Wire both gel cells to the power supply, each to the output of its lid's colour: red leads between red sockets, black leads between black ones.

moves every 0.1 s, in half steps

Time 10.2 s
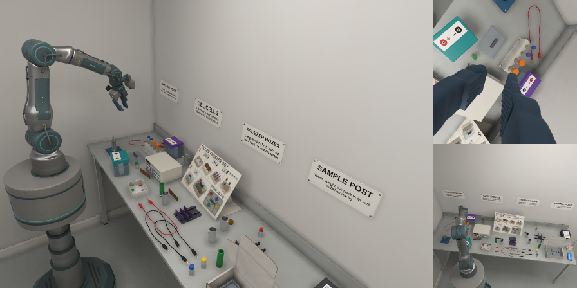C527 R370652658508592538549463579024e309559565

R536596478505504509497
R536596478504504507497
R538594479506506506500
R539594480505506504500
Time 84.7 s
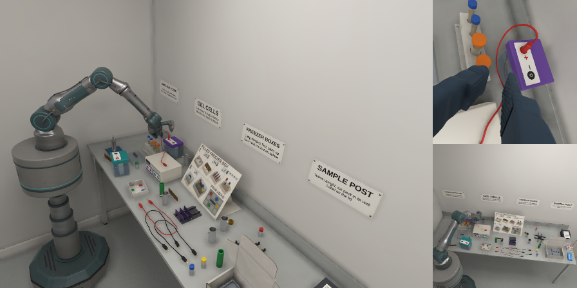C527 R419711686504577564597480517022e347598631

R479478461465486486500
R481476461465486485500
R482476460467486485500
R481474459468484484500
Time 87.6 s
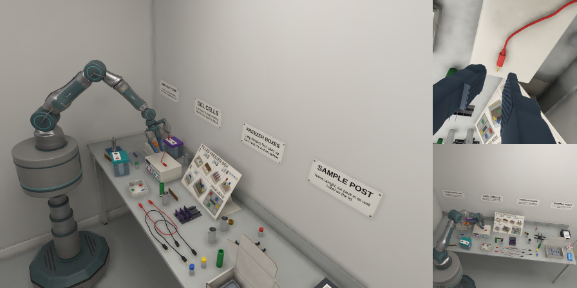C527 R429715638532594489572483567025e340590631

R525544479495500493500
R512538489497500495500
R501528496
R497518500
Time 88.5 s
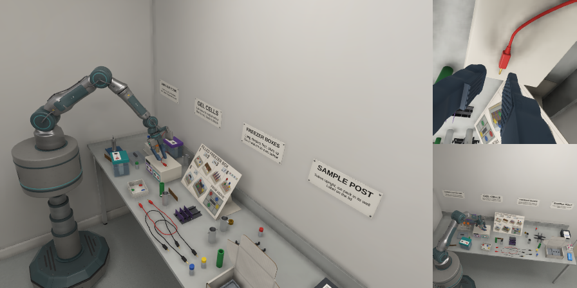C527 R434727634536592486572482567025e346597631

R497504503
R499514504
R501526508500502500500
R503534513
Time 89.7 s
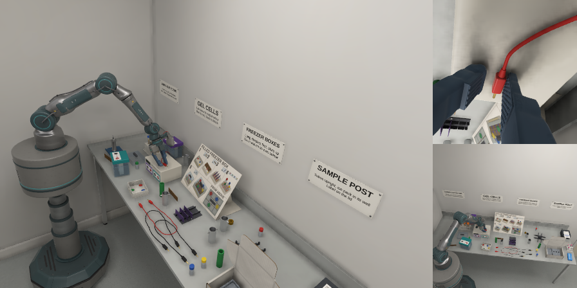C527 R436739636535593485573483566025e352606634

hold
R497502500500500500490
R497502500500500500490
R497502500500500500490
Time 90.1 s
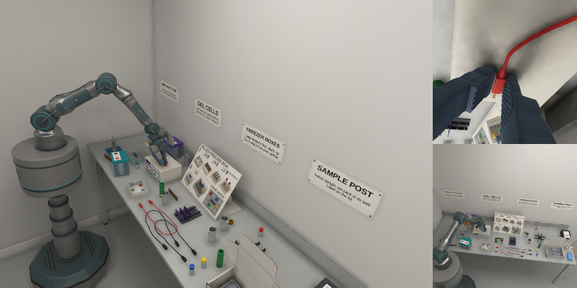C527 R436739636535593486573483566015e352606634

R497502500500500500485
hold
hold
hold
R497496500
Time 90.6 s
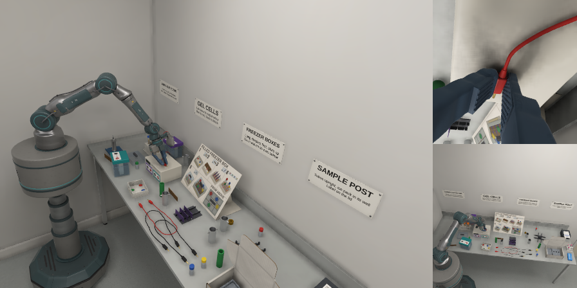C527 R436739636535593486573483566011e352606634

R497488500
R496472499
R494456501
R494442501
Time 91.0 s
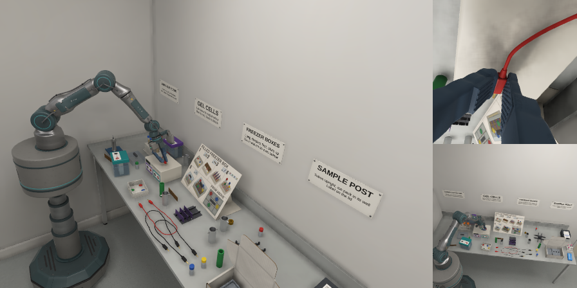C527 R436733636535593486573483566011e350603633

R496442502
R497462500
hold
hold
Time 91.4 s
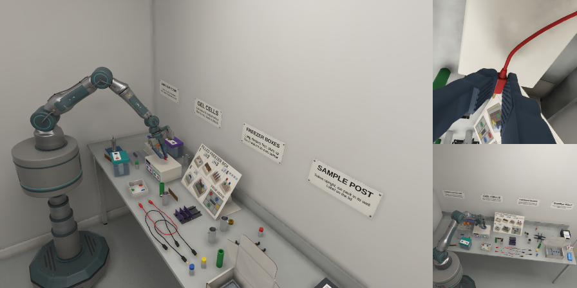C527 R436727636535593486573483566011e347598633

R497498500
hold
hold
R496494499499498502500
R493490497497494503500
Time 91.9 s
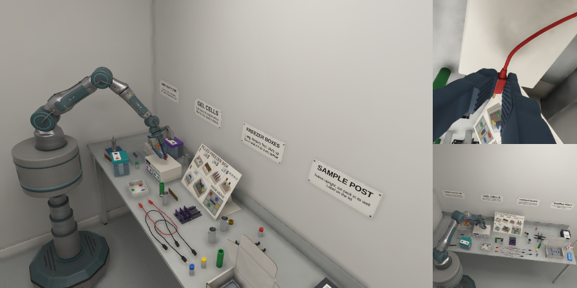C527 R435727636534593485572484567011e347598633

R488482493496488505500
R485478490496484507500
R481472488496480510500
R476466488494474511500
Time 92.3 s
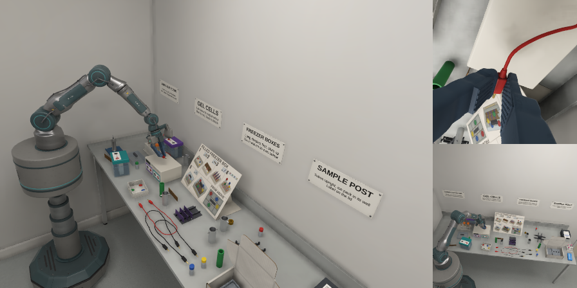C527 R432722634530594487563490577011e345595631

R474464486495470513500
R474462485497470513500
R474462484501470512500
R472462485502470511500
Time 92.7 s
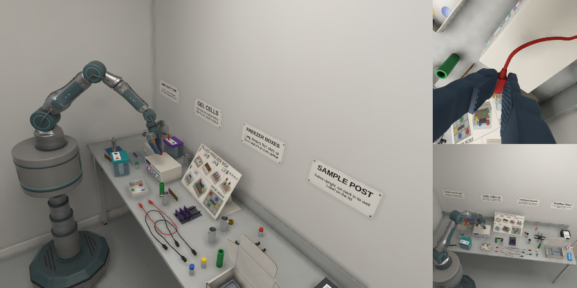C527 R428716631525596491548495588011e340589627

R472464486504470511500
R472470489505468511500
R473482492506468510500
R471494495510468509500
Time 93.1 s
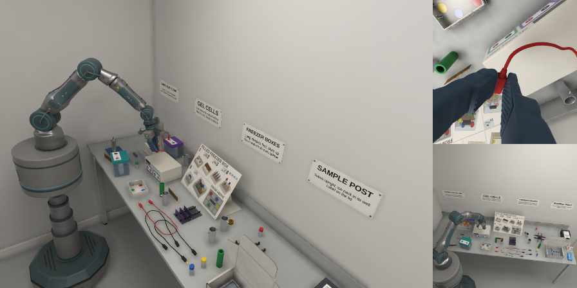C527 R422710628518598502524494597011e337585622

R469506500511468509500
R468516503512468508500
R468526505513468506500
R468530505515468506500
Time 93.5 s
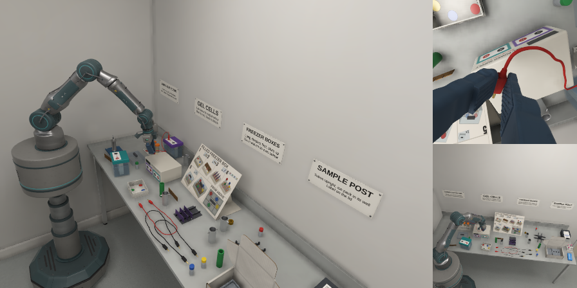C527 R416714629511598515501485599011e337586618

R466534508516468505500
R466534508518468502500
R467532508518468501500
R467532506518470500500
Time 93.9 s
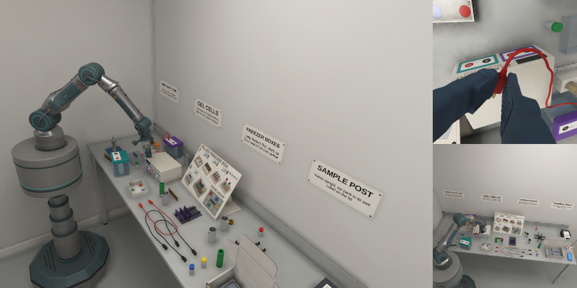C527 R410721631504596527481474595011e341589615

R466536506519472497500
R466534506522474495500
R465536507521474493500
R464538507521476492500
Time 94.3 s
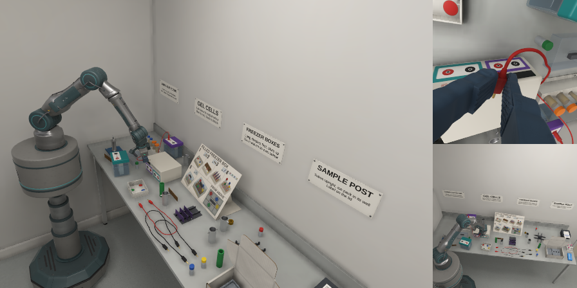C527 R402731632500590544460460582011e345594610

R463542508521478491500
R465544507521480491500
R470548508517484492500
R478554509512488493500
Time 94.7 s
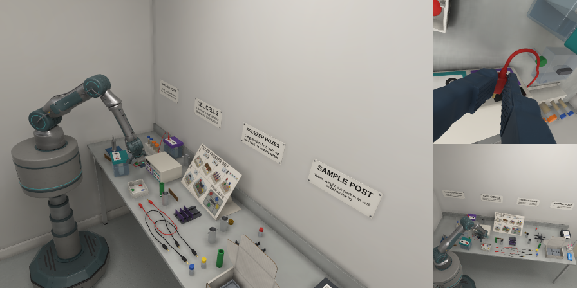C527 R396741634498583556447452570011e350602605

R485556508510492494500
R492556507506494497500
R497550505
R500540504
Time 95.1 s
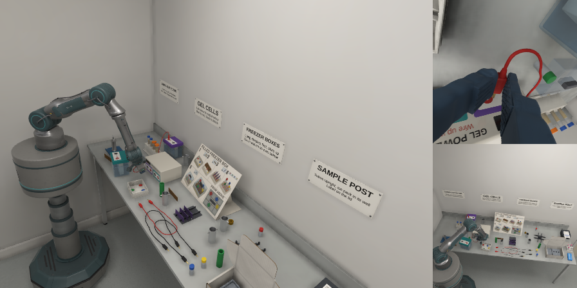C527 R395753635497581559444450566011e357613603

R500526504
R499516502
hold
hold
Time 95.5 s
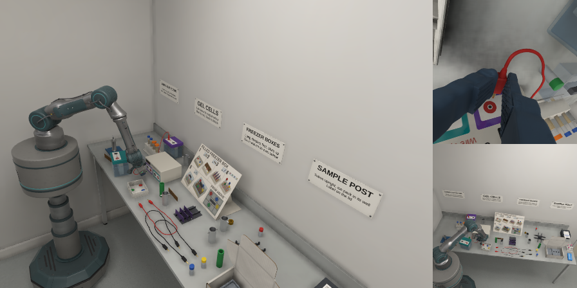C527 R395756636498581559444450566011e358616603

R497496501
hold
R499498502
R503498504
R508498509
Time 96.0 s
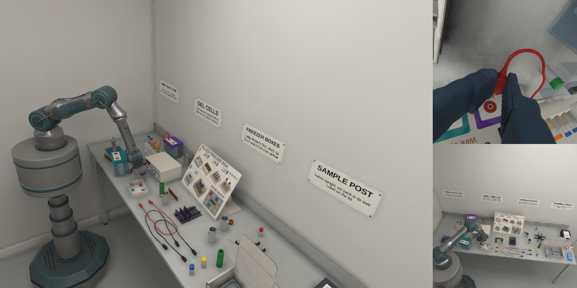C527 R396756636498581559444450566011e359617603

R513498517500498500500
R517498519
R515498518
R513498514
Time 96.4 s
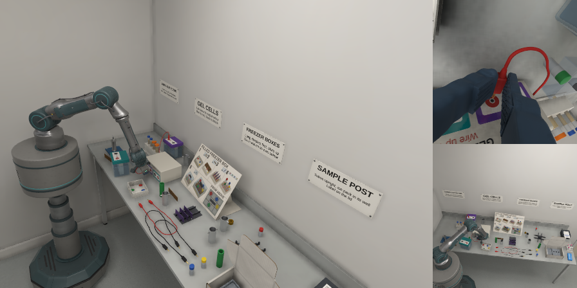C527 R399757639497581559444450566011e360618606

R512496511
R514496512
R518496517
R520498518
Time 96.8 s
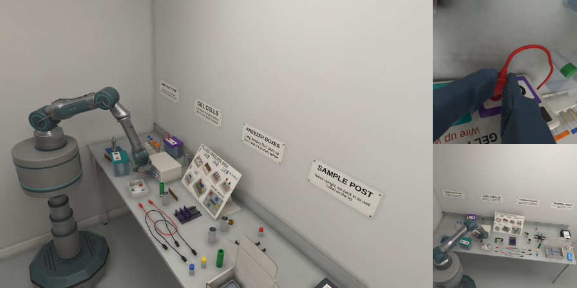C527 R402757642497581559444450566011e360619608

R516498516501500498500
R512498511
R512498511
hold
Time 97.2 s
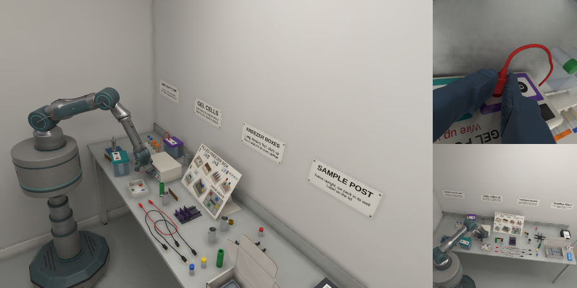C527 R404757643496581559444450566011e361620609

hold
hold
R505498503
R502498501499500497510
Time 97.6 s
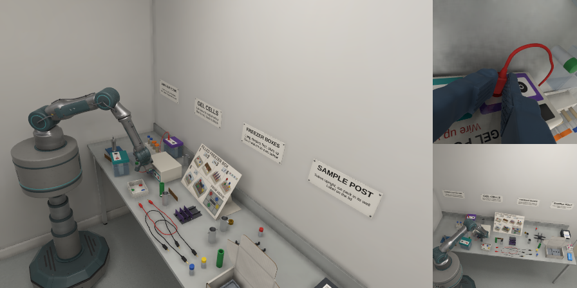C527 R404757643496581559444450566011e361620609

R500498500499500497508
hold
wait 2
R497498501
R497496501
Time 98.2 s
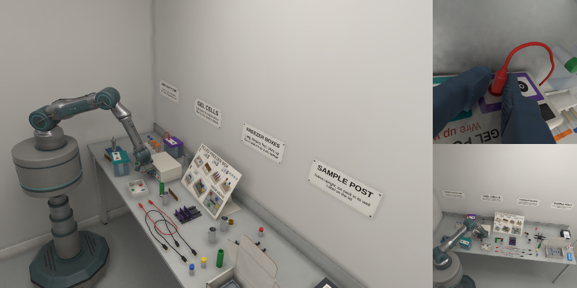C527 R404757644497581559443450566019e361620609

R497492498
R497484494
R495474485
R497464477
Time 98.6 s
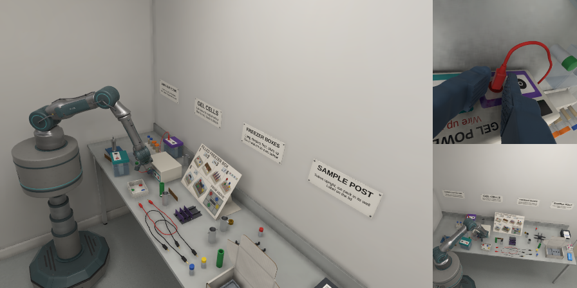C527 R404754642497581559443450566019e360618608

R497456473
R496454470
R496462475
R498474483
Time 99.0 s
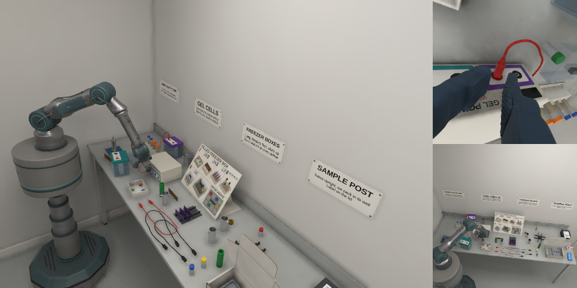C527 R404746637497581559443451566019e356611605

R498488492
hold
R497496501
hold
R497498501
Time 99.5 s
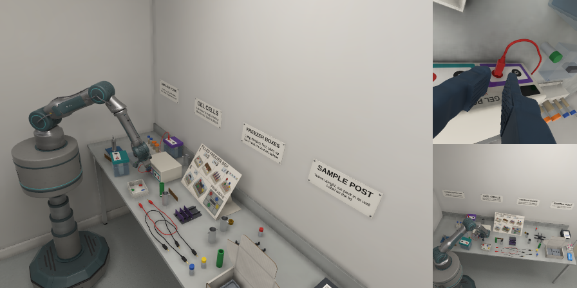C527 R404744635497581559443450566019e356610604

R501504498
R505512499
R511522497
R516530496
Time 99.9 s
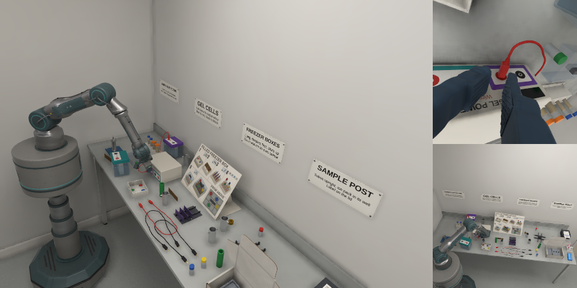C527 R406747635497581559443450566019e357614604

R517526498
R514518504
R513508510
R514504513
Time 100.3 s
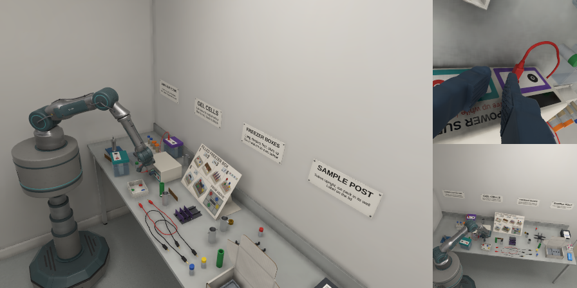C527 R410752635497581559443450566019e360619604

R514498513
R515498514
R521498519501500498500
R528498523
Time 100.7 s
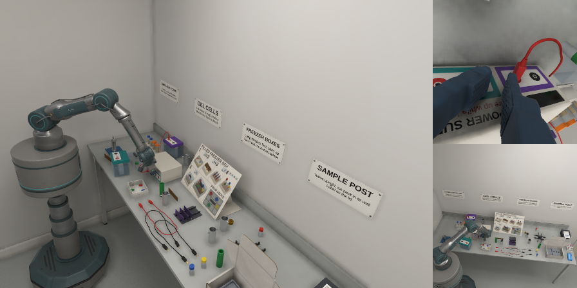C527 R411752636496581558444450566019e361621605

R531496527
R532496528
R529496526
R525496521
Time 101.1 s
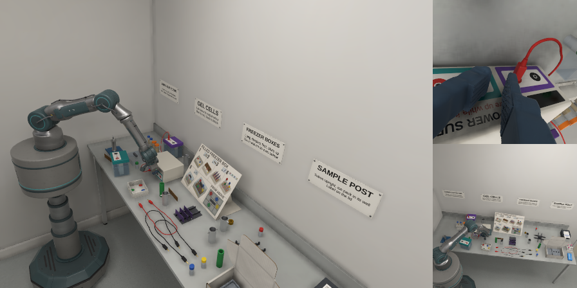C527 R414752638496581558444450566019e362623607

R516492516
R508488510
R499476502
R488464493
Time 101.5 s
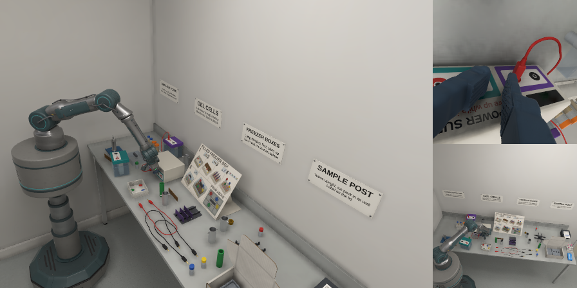C527 R415752639496581558444450566020e361621607

R480448486
R476446481
R482454487
R488470493
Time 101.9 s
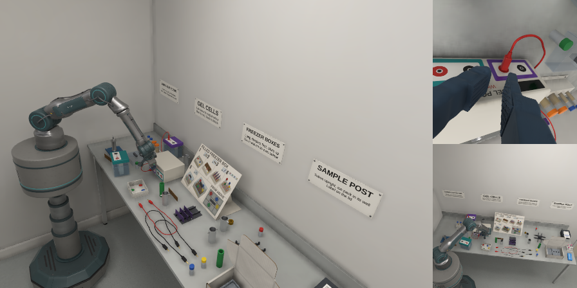C527 R412742636497581559443450566019e357612605

R494484499
hold
hold
hold
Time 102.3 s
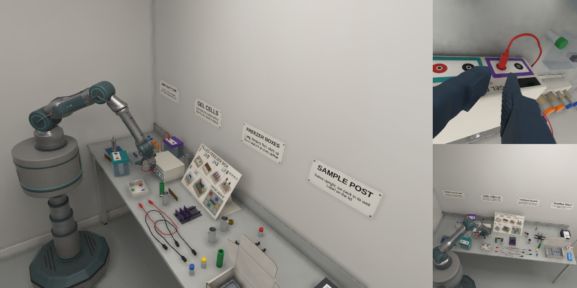C527 R411740636497581559443450566019e356611605

R495494501498496499500
R496488502498492496500
R498480503492486493500
R496474502489480491500
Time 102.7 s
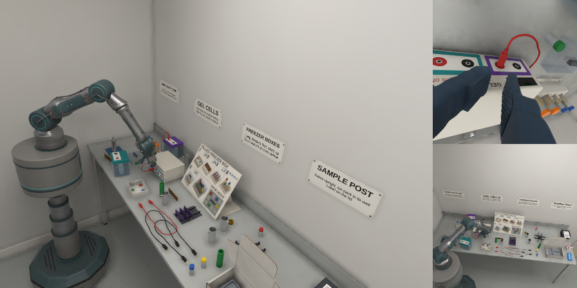C527 R411737636495583555437455563019e355609606

R496468502487472491500
R497464500486470489500
R498466496484468488500
R497474489480468489500
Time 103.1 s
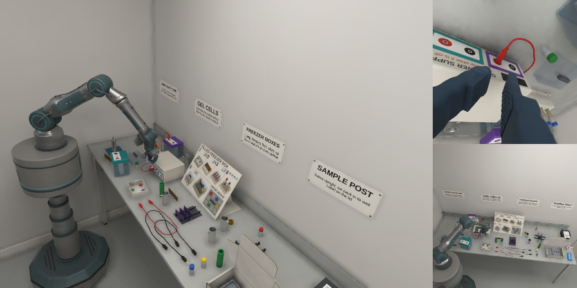C527 R411731635491589544420467551019e352603610

R500482476478470490500
R502488466477470489500
R502494458479470490500
R503498455478472489500
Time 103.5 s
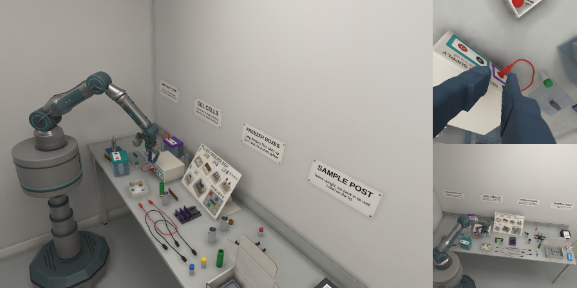C527 R412729628490596528409480535019e350600613

R502500453476472491500
R503498454475470493500
R504498454477470493500
R504498453476470494500
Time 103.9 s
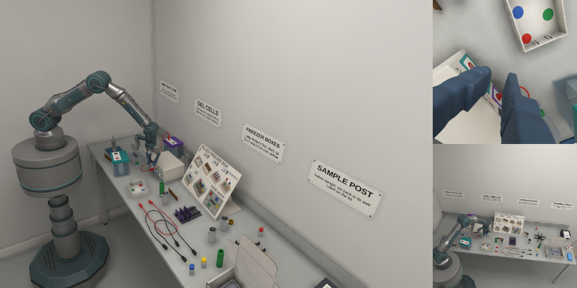C527 R414729617491599509402490517019e349599614

R503498453476470495500
R503496453477470495500
R502496452476470498500
R503498452476470499500
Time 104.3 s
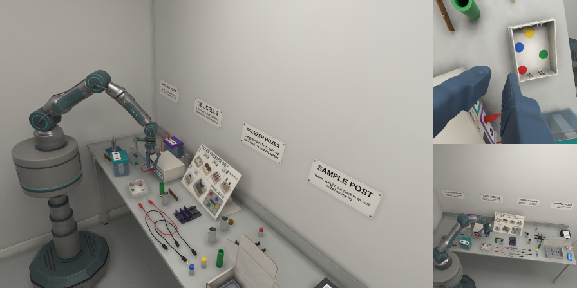C527 R415729607494599491400493495019e349599615

R503498452476468497500
R504496452476470498500
R505494456480474501500
R503496464484478501500
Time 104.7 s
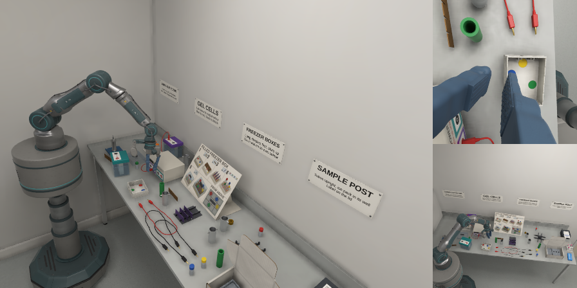C527 R417729597498597475404491475019e349599615

R501498473487482501500
R498496485492488500500
R498496493
R498496499498500499500
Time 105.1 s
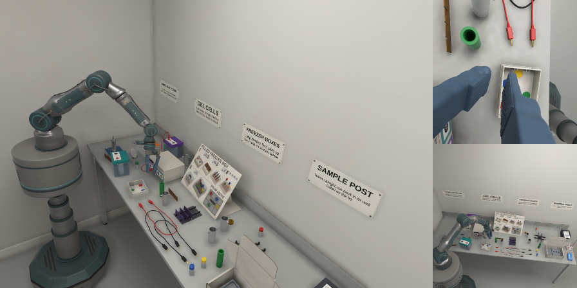C527 R417729594500596471406490468019e349599615

hold
hold
B500498500
B500493500
